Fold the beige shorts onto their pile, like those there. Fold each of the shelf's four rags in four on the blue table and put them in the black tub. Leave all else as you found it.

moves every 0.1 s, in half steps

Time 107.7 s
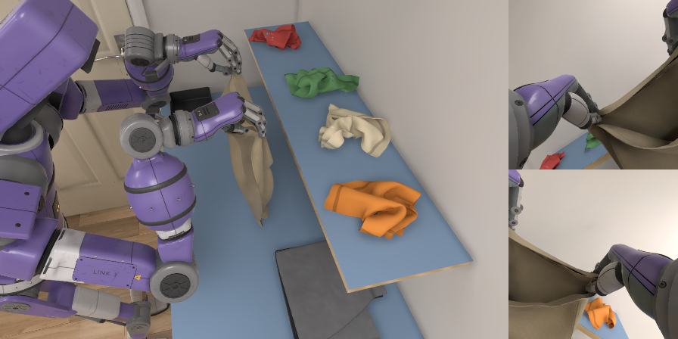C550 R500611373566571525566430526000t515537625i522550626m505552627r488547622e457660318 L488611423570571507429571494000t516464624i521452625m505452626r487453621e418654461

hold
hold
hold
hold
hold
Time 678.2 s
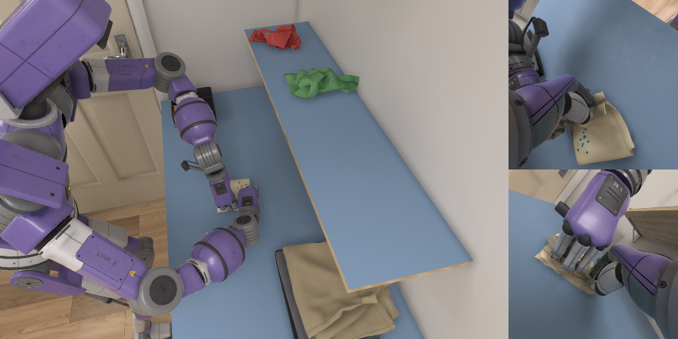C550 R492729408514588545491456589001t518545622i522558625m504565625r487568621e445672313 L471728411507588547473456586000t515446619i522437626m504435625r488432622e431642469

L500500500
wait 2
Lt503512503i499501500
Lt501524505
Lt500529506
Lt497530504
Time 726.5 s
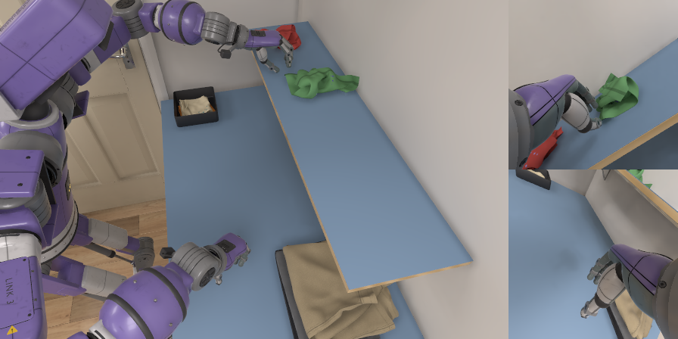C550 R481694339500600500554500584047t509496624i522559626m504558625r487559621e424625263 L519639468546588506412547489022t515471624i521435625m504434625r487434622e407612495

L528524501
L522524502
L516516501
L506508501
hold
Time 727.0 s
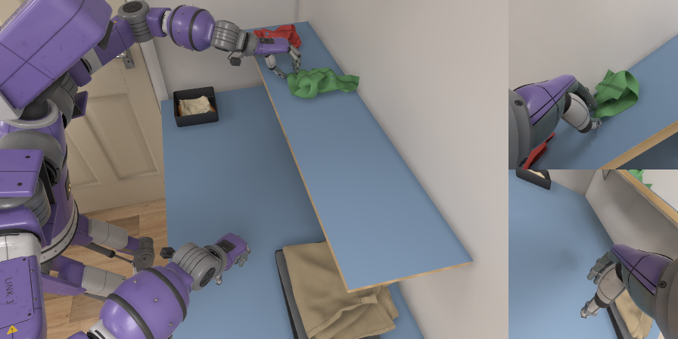C550 R481694339500600500554500584047t509496624i522559626m504558625r487559621e424625263 L525643468547588506413547489022t515471624i521435625m504434625r487434622e411614493

L500500500
hold
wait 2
L498502498
L499504496
L499504496
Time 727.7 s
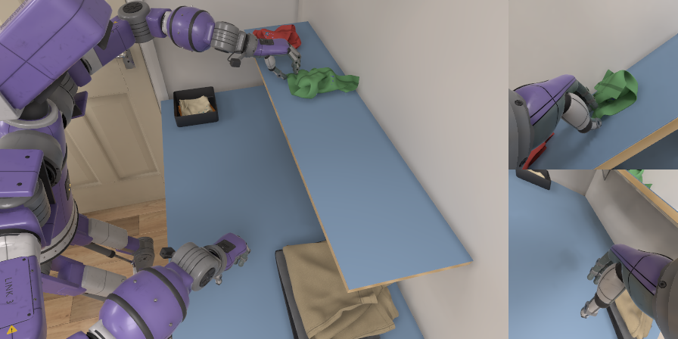C550 R481694339500600500554500584047t509496624i522559626m504558625r487559621e424625263 L524644468547588506413547488021t515471624i521435625m504434625r487434622e411614493

L503504496
L507504497
L508502500
L508502500t501502501
L508502501
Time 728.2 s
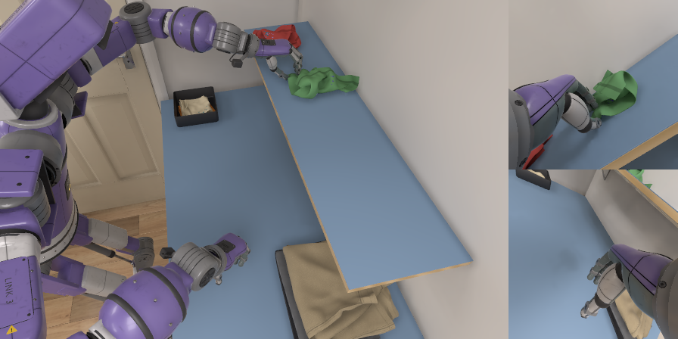C550 R481694339500600500554500584047t509496624i522559626m504558625r487559621e424625263 L526644467547588506413547489021t515471624i521435625m504434625r487434622e412614492

L508502501
L508504501t501502501
L508504501
Lt500503500
Lt500503500
hold
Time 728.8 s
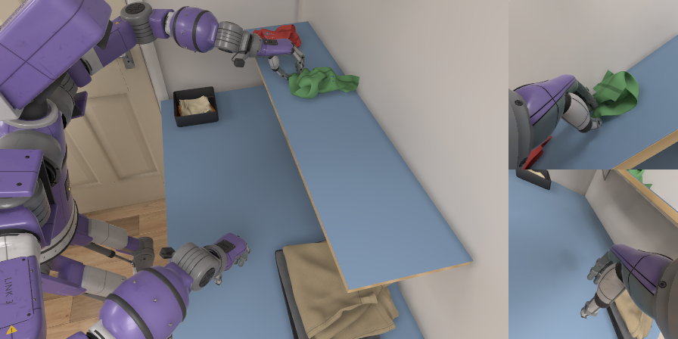C550 R481694339500600500554500584047t509496624i522559626m504558625r487559621e424625263 L527644468547588506413547488022t515471624i521435625m504434625r487434622e414614491

hold
L502502500
L502498500
L502494500t500503501
L500492500
L496492497t499500500
L491494496t500498499
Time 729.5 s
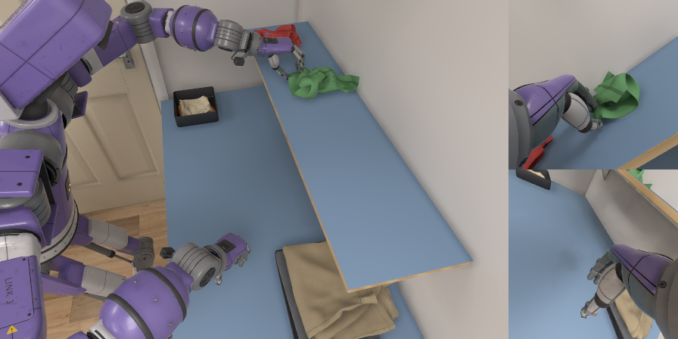C550 R481694339500600500554500584047t509496624i522559626m504558625r487559621e424625263 L527642467547588506413547489024t515474625i521435625m504434625r487434622e414614491

L489496496
L489500496
L491502494
L493502497
L493502497
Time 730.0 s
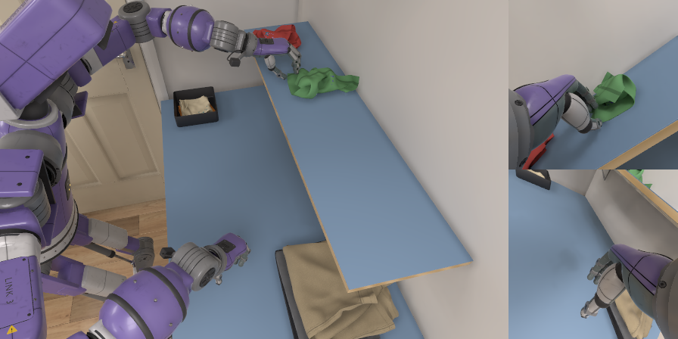C550 R481694339500600500554500584047t509496624i522559626m504558625r487559621e424625263 L524642466547588506413547488022t515472624i521435625m504434625r487434622e412614493

L494502499
L498502500
hold
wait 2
L496496497t500506500i500494500m500494500r500494500
L493494495t500507500i500493500m500493500r500493500
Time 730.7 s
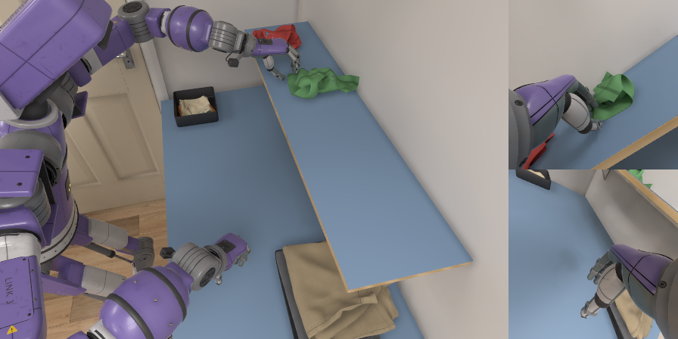C550 R481694339500600500554500584047t509496624i522559626m504558625r487559621e424625263 L523642466547588506413547488028t515475624i521432625m504431625r487431622e411614493

L490490490
L489490484
L494492479
L499496475
L501498472e512492492
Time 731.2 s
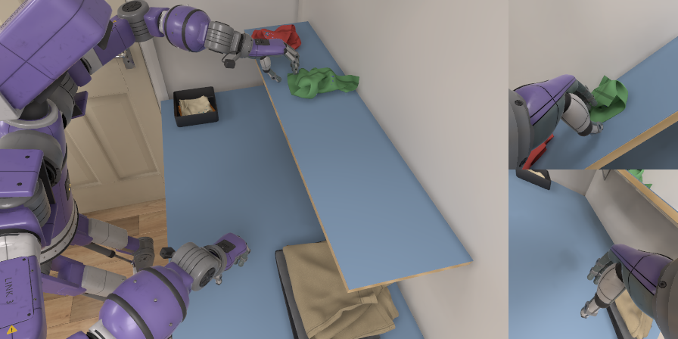C550 R481694339500600500554500584047t509496624i522559626m504558625r487559621e424625263 L521640460547588506413547488036t515479624i521428625m504427625r487427622e411613493

L504498470e512488490
L507498475500498500500e517492487
L508500477500496500500e519502487
L507506483500496502500e516504489
L507500487500496500500
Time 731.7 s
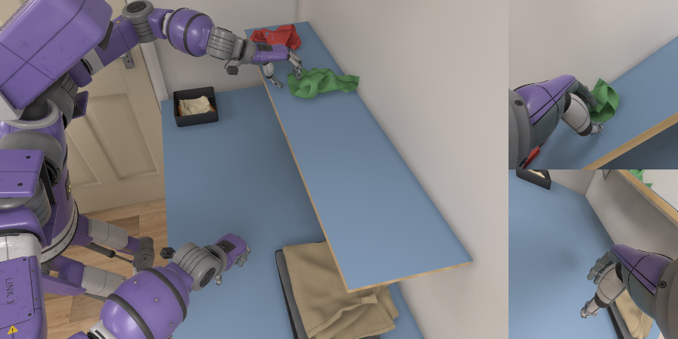C550 R481694339500600500554500584047t509496624i522559626m504558625r487559621e424626263 L523640454546588507413547486036t515479624i521428625m504427625r487427622e416612490

hold
L500504498
hold
hold
L503500496500500498500t500503500i500497500m500497500r500497500
L505500495501500496500
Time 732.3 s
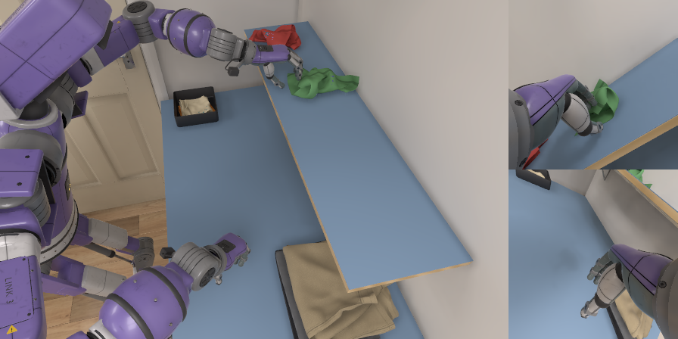C550 R481694339500600500554500584047t509496624i522559626m504558625r487559621e424625263 L524640453547588508413548486037t515479624i521427625m504427625r487427622e417612489

L510502492501500494500
L514502492501500492500
L516502493501500492500
L517502497501500492500
L518502499501500492500
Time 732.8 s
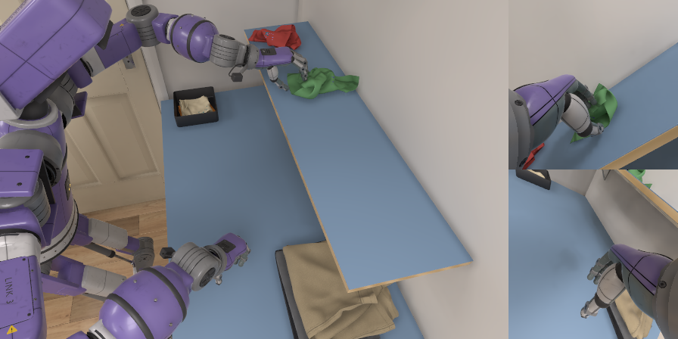C550 R481694339500600500554500584047t509496624i522559626m504558625r487559621e424625263 L527641452553585509417553486042t515482624i521425625m504425625r487424622e419614487

L520502500
L520502502501500496500
L520500504
L518500503
L516500503
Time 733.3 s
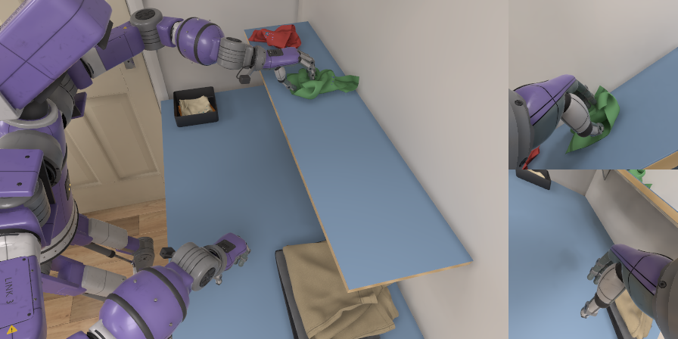C550 R481694339500600500554500584047t509496624i522559626m504558625r487559621e424625263 L533641452555583509418556487042t515482624i521425625m504425625r487424622e422616485

L514502503
L510502502
L506500501
hold
hold
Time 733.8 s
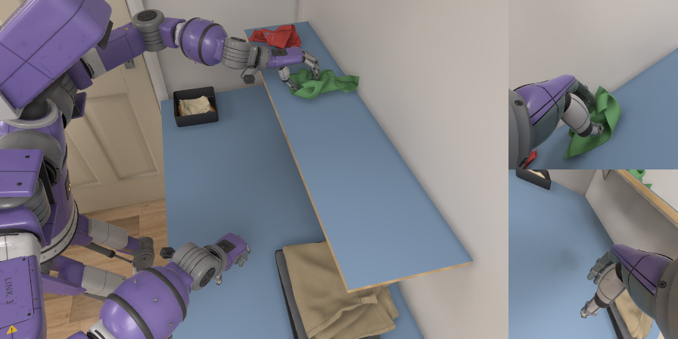C550 R481694339500600500554500584047t509496624i522559626m504558625r487559621e424625263 L535641453555583509418556487042t515482624i521425625m504425625r487424622e423616484

hold
L498502502501500494500t500494500i500506500m500506500r500506500
L498502502502500488500t500489500i500511500m500511500r500511500
L498502502501500486500t501490499i500505499m500503499r500506500e492512509
L498500502501500486500t500501500i500501500m500501500
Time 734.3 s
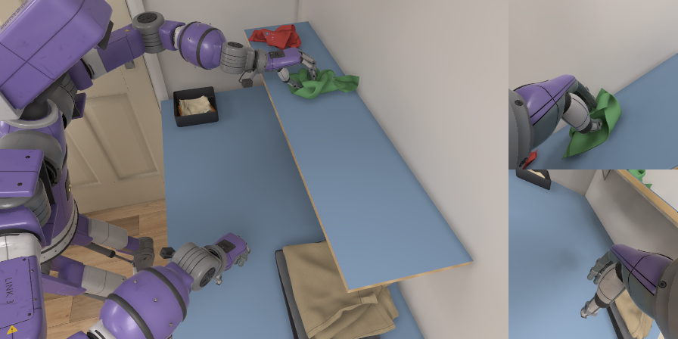C550 R481694339500600500554500584047t509496624i522559626m504558625r487559621e424625263 L535641453562578510423563487025t515472624i521433625m504431625r487433622e422618485

L496500499503500486500t500499500i500503500m500504500r500503500
L494500497502500488500i500503501m500504501
L494502499501500492500i500504500m500504500
L494500499501500494500t500497499i500503499m500502499r500503500
L496498499501500496500t501483495i499511496m500506497r500506500
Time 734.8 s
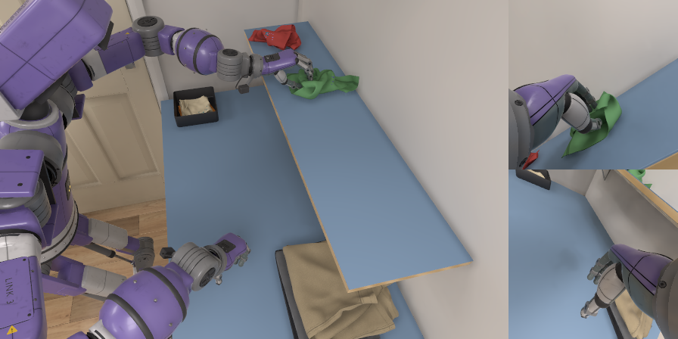C550 R481694339500600500554500584047t509496624i522559626m504558625r487559621e424626263 L534641453568572511429569488019t515471623i521437625m504436625r487437622e420622486

Lt503472489i499517494m500509496
Lt503476491
Lt501489496i500507498m500504499r500502500
Lt501494499i500505499m500501501r500502500
Lt500498500i500504500r500503500
Lt500501501i500503500m500500501r500503500
Lt499502501i500502500m500500501r500503500
Lt499503501r500503500
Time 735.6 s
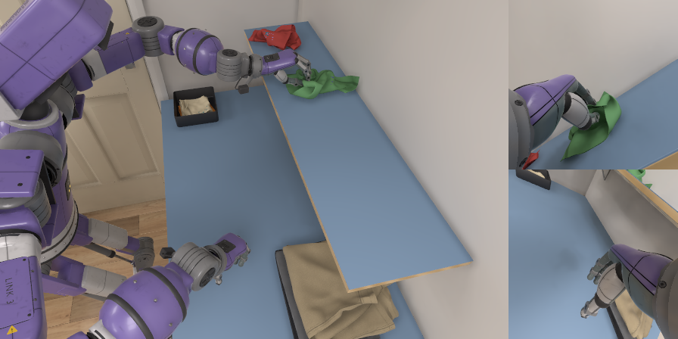C550 R481694339500600500554500584047t509496624i522559626m504558625r487559621e424626263 L534641453568572511429569488002t516460622i521444624m504443624r487445622e420622487

Lt499504501i500500501m500500501
Lt500504502
Li500499501
hold
Lm500501500r500501500
Lt499503500r500502500
Lt499509500
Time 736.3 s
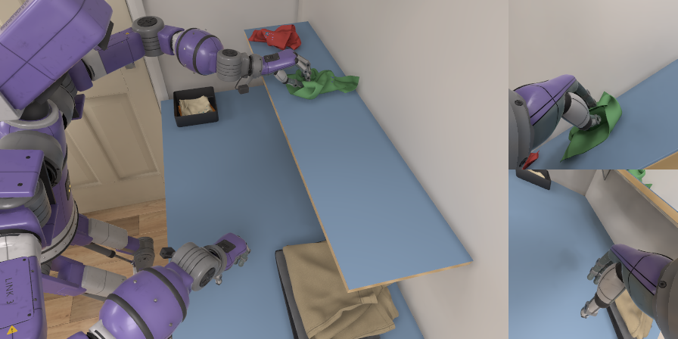C550 R481694339500600500554500584047t509496624i522559626m504558625r487559621e424626263 L534641453568572511429569488008t515466624i521443625m504443625r487448622e420622487

hold
hold
hold
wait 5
Li500492500m500490500r501492500
Lm500491499
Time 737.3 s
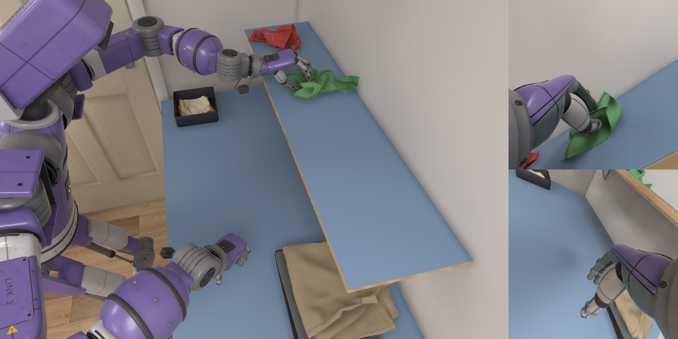C550 R481694339500600500554500584047t509496624i522559626m504558625r487559621e424626263 L534641453568572511429569488019t514473624i521440625m504439625r488445622e420622487

Li500492500m500491500r501492499
Li500491500m500491501r500492499
Li500492500r500491500
Lr499490500
Lr499491500
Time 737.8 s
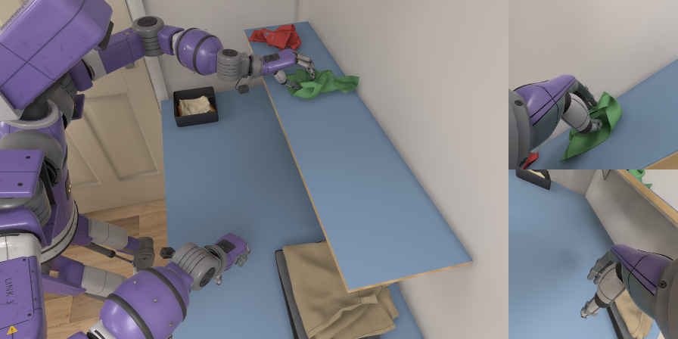C550 R481694339500600500554500584047t509496624i522559626m504558625r487559621e424626263 L534641453568572511429569488031t514474624i521428625m504428625r488431621e420622487

hold
hold
L502502500499500506500
L504504501498500512500
L504502501497500514500
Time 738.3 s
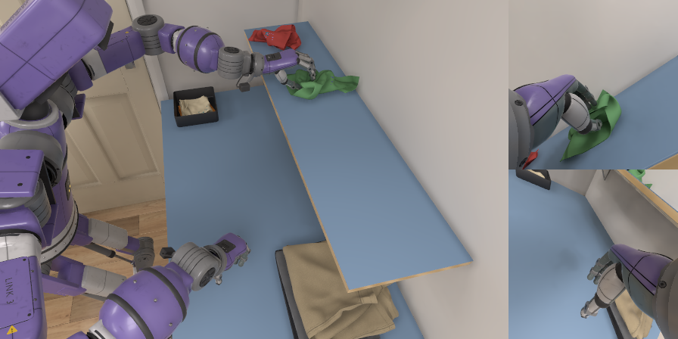C550 R481694339500600500554500584047t509496624i522559626m504558625r487559621e424626263 L534641453564576511425565488031t514474624i521428625m504428625r487427621e421621486

L504502503497500514500
L504502501497500514500
L504502501498500512500
hold
L500500500500500502500
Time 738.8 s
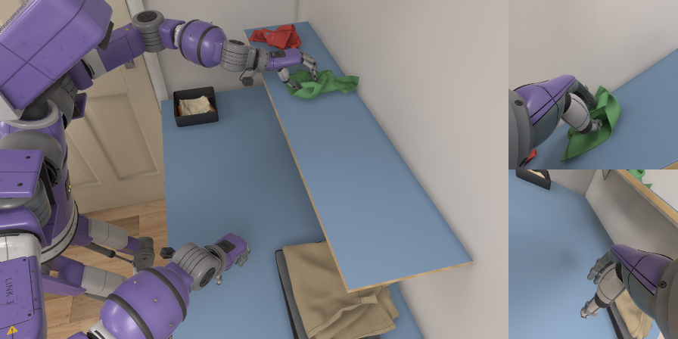C550 R481694339500600500554500584047t509496624i522559626m504558625r487559621e424626263 L535642453557582509419558487031t514474624i521428625m504428625r487427621e422617485

hold
hold
L500502500499500504500
L500502500499500506500
L496502499499500506500
L492502499499500506500
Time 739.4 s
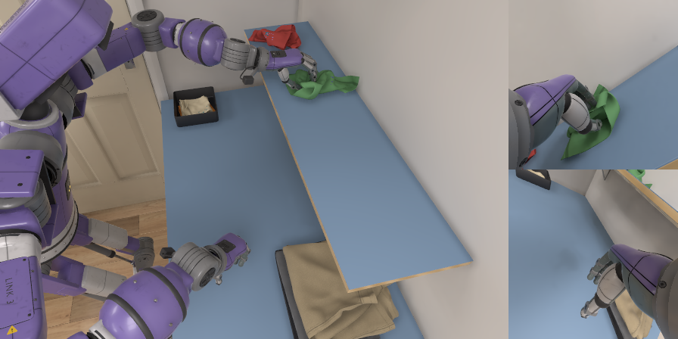C550 R481694339500600500554500584047t509496624i522559626m504558625r487559621e424626263 L534643453554584509417555486031t514474624i521428625m504428625r487427621e423616484

L490500498
L488498498e493490505
L486498499
L488500500
L488504498
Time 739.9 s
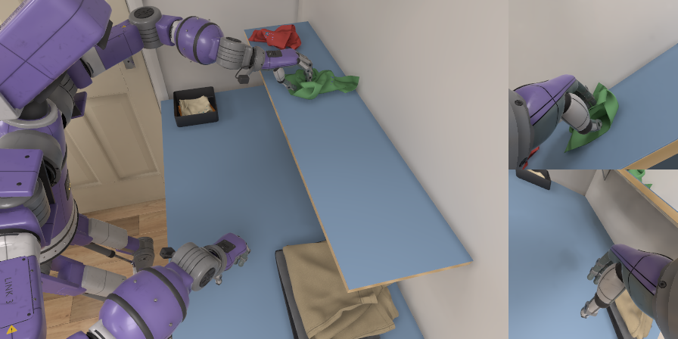C550 R481694339500600500554500584047t509496624i522559626m504558625r487559621e424625263 L531643453553584508417554486031t514474624i521428625m504428625r487427621e421615486

L491500496
L492500499
L494500501
hold
hold
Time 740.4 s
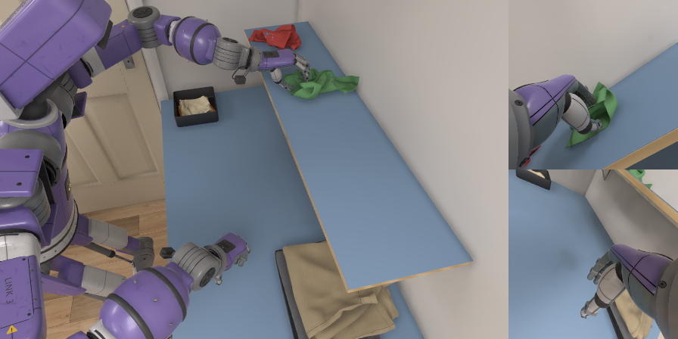C550 R481694339500600500554500584047t509496624i522559626m504558625r487559621e424625263 L529643452553584508417554486031t514474624i521428625m504428625r487427621e420615487

hold
L500494498500500502500t501499500i500502500m500502500r500501500
L502486498499500504500i500505500m500505500r500504500
L502478500501500506500m500505500
L502476502500500508500t500498500i500501500m500501500r500506500
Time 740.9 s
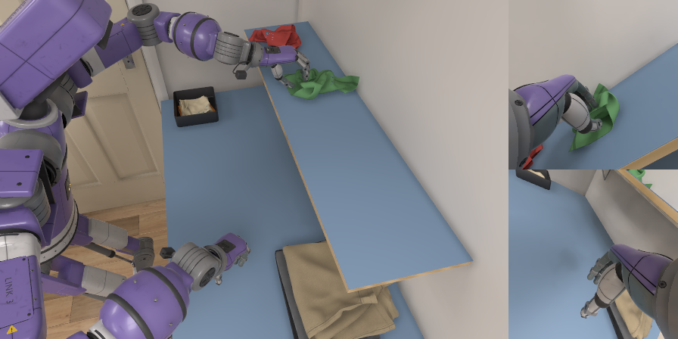C550 R481694339500600500554500584047t509496624i522559626m504558625r487559621e424625263 L529639452550586508415550486025t515473624i521432625m504432625r487431621e420613486

L501478506499502514500t501489498i500505499m500502499r500506500
L500484510499502518500t500499500i500502500m500501500r500502500
L497486518500502520500t501493498i500506499m500504499
L493490525500502520500t499506501i500499500m500501500
L491492529501502518500
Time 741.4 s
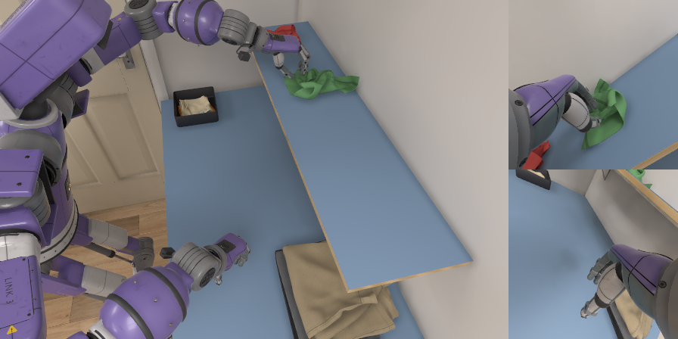C550 R481694339500600500554500584047t509496624i522559626m504558625r487559621e424625263 L528636457534594507407535488018t515469623i521436625m504435625r487433621e421607484

L488492530501502518500
L488496530501502518500e498484498
L491498529501502518500e505484493
L491500525502504521500e508488489
L492502523502504521500
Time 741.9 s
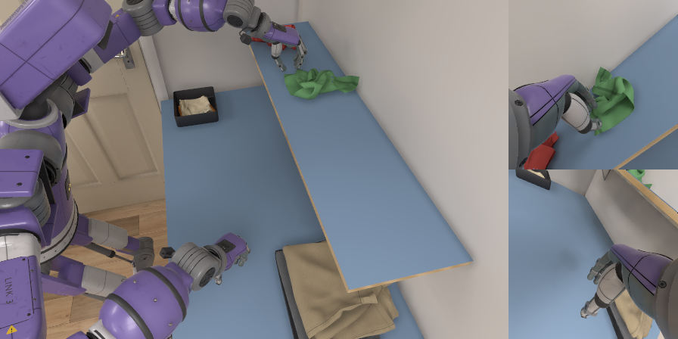C550 R481694339500600500554499584047t509496624i522559626m504558625r487559621e424625263 L524635464517598508402517491023t515472624i521434625m504434625r487433621e421603483

L492506523502502521500
L492510523502502521500
L492510519503504519500
L492516519503504519500
L493520515501502516500
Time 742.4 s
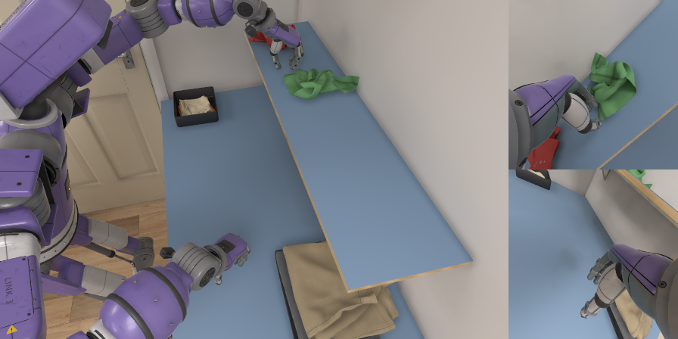C550 R481694339500600500554500584047t509496624i522559626m504558625r487559621e424625263 L521639470498600509400499494023t515472624i521434625m504434625r487433621e425603479

L496520511502502513500
L499518508
L499514506
L497508504
hold
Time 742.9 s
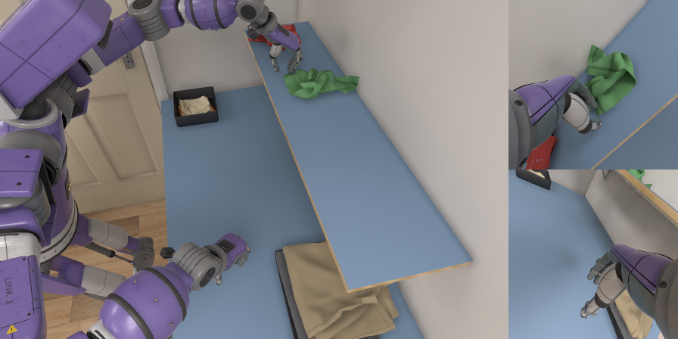C550 R481694339500600500554500584047t509496624i522559626m504558625r487559621e424625263 L520642472494599510400495495023t515472624i521434625m504434625r487433621e426604478

hold
hold
L500506498
L500512498
L500516500
L500514500
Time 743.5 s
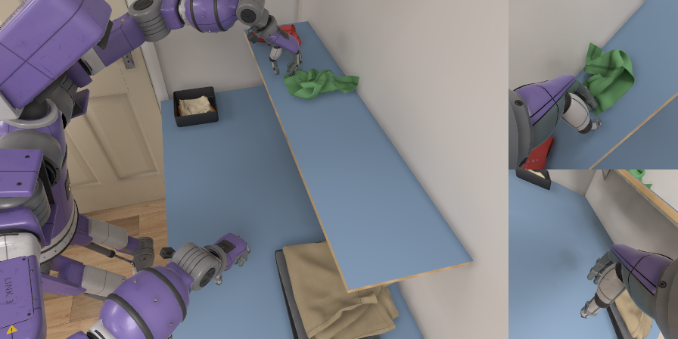C550 R481694339500600500554500584047t509496624i522559626m504558625r487559621e424625263 L520645471494599510400495495023t515472624i521434625m504434625r487433621e426605479

L496508499
L490504498
L482500497
L479502494i501500501
L476502496e483492517
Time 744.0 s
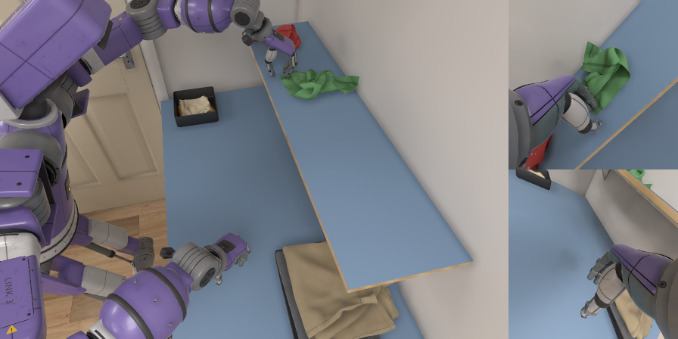C550 R481694339500600500554500584047t509496624i522559626m504558625r487559621e424625263 L517645471495599510400495495024t515473624i521433625m504434625r487433621e423606482

L474502495
L472502495
L472502495
L474502495
L473502493
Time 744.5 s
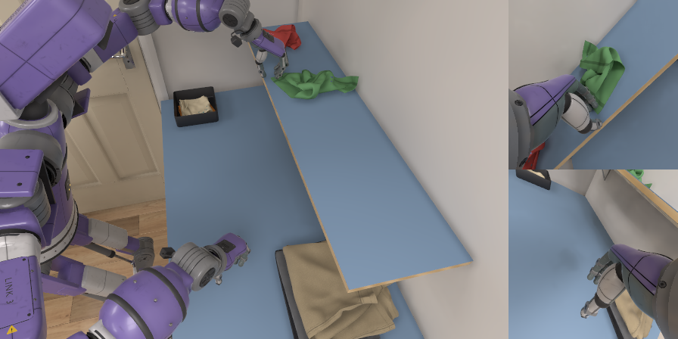C550 R481694339500600500554500584047t509496624i522559626m504558625r487559621e424625263 L509645469495599510400496495024t515473624i521433626m504434625r487433621e417605487

L473502493
L474502495i499501499
L476502496
L478502496
L482502497
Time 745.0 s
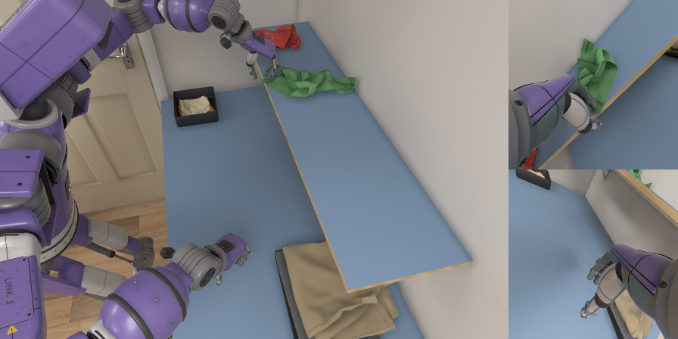C550 R481694339500600500554500584047t509496624i522559626m504558625r487559621e424625263 L503645468495599510400495495023t515473624i520434625m504434625r487433621e412605491

L486500497
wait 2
L500502500
hold
L500500500t500503501i501496501m500496501r500497500
L498498500500500498500t500503500
L498494500501500494500i501495501m500497500
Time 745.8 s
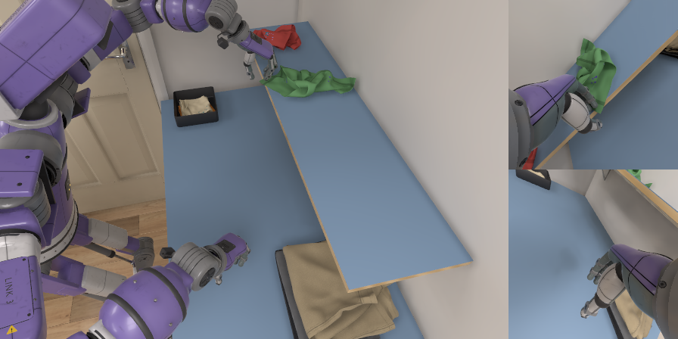C550 R481694339500600500554500584047t509496624i522559626m504558625r487559621e424625263 L501645467495599510400496495028t515475625i521432625m504431626r487431621e411605492

L496492499501500486500
L496492499500500480500i500499500e470502519
L496498499499502475500i500501499e463504522
L496502499499502471500
L496506499499502471500
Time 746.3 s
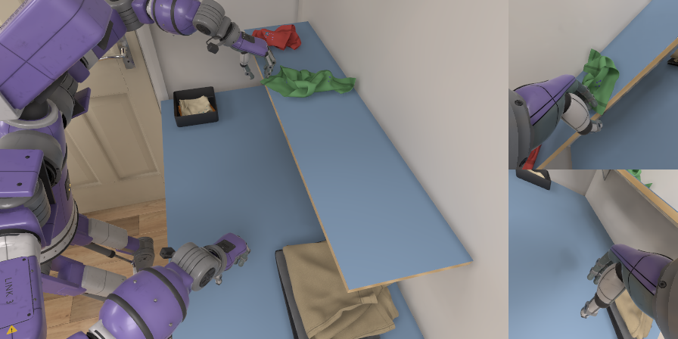C550 R481694339500600500554500584047t509496624i522559626m504558625r487559621e424625263 L501644467515598510401515495030t515475624i521430625m504430625r487430621e403606496

L496506499498504469500
L498508498498504469500
L498510498498502469500
L498510498498504469500
L500508498498504469500
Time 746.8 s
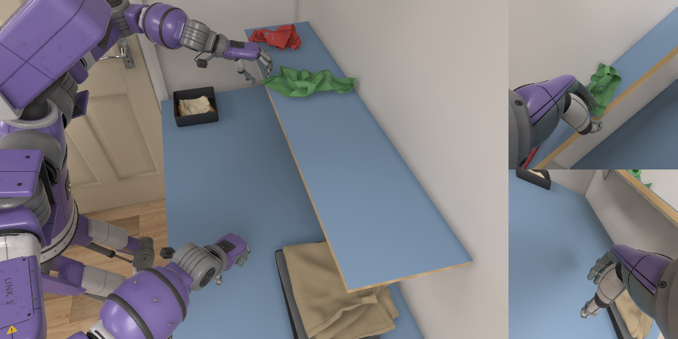C550 R481694339500600500554500584047t509496624i522559626m504558625r487559621e424625263 L502646466543590508410543498030t515476624i521430625m504430625r487430621e394614501

L502506498497504471500
L505508497497506471500
L505512497498506469500
L502514498499504471500
L502514500500504480500
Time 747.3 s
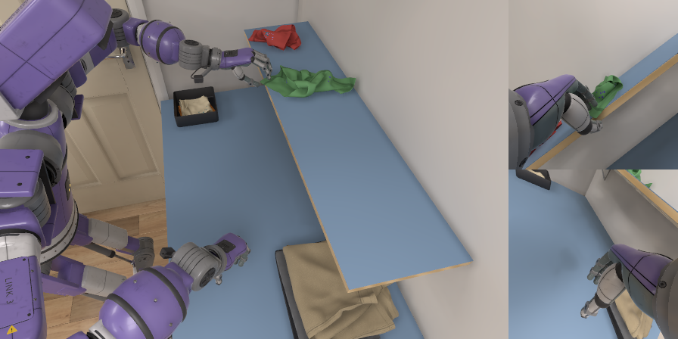C550 R481694339500600500554500584047t509496624i522559626m504558625r487559621e424625263 L503648466566575504425566500030t515476624i521430625m504430625r487430621e389624503

L500514500
L500510500499500496500
L500508500
L496504499500500500500
L492502500
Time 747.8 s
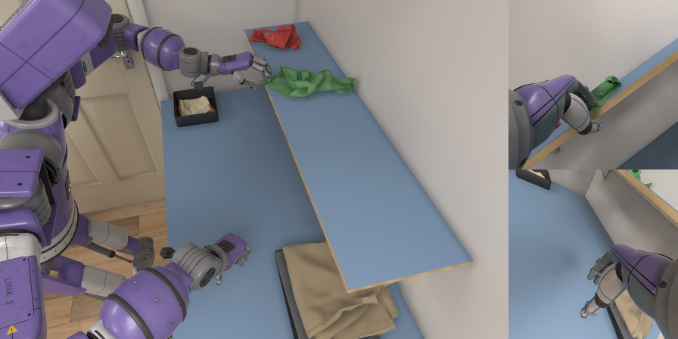C550 R481694339500600500554500584047t509496624i522559626m504558625r487559621e424625263 L503650465570572503428570501030t515476624i521430625m504430625r487430621e388627503

L489500502
L490500500
hold
hold
hold
L500498500t500496500i500503500m500505500r500504500
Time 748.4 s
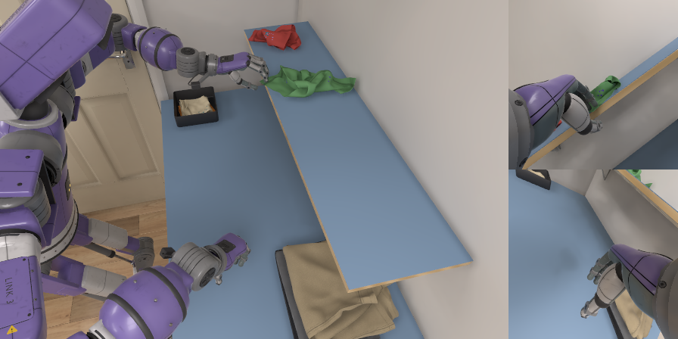C550 R481694339500600500554500584047t509496624i522559626m504558625r487559621e424625263 L501650466570572503428570501030t515475624i521430625m504431625r487431621e386627504

hold
L500496500t500496500i500503500m500505500r500504500
L500496500t500497500i500503500m500505500r500504500
L502496500t500497500i500503500m500505500r500504500
L502494500t500497500i500503500m500505500r500504500
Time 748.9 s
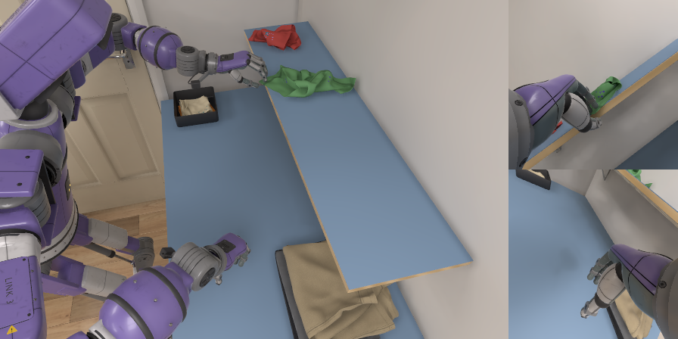C550 R481694339500600500554500584047t509496624i522559626m504558625r487559621e424625263 L502649466570572503428570501018t515470624i521436625m504438626r487437621e386626504

L500494500t500497501i500503501m500506500r500505500
L500494500t500497501i500503501m500506500r500504500
L502494500t500496500i500505500m500506500r500505500
L502494500t500494500i500507500m500506500r500505500
Lt500494500i500506500m500506500r500505500
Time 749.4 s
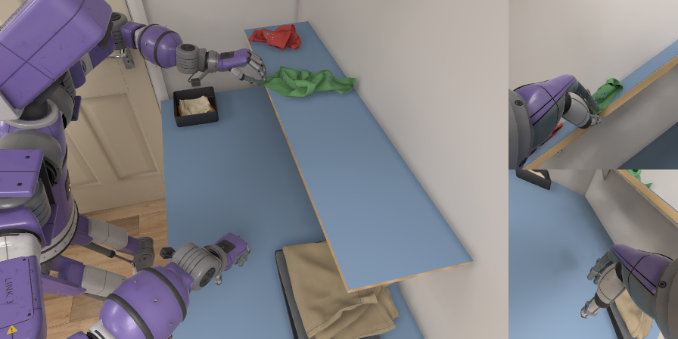C550 R481694339500600500554500584047t509496624i522559626m504558625r487559621e424625263 L502647466570572503428570501004t515464625i522442626m504447626r487445621e386626504

L500498500t500494500i500506500m500506500r500505500
Lt500494499i499507499m500506499r500505500
Lt500493499i499507499r500505500
Lt500493499i500506499r500505500
Lt500495499i500503499
